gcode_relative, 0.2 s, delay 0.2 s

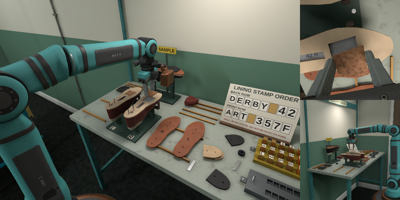R 595 -187 186, 1 0 -100, 98 -20 1, 49. Camera -123 -499 611, 78 34 -52, 36 -93 -7

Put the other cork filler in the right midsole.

G91 G1 X-0.5 Y-0.5 Z-1.7 A0.0 B0.0 C0.0 S45.8
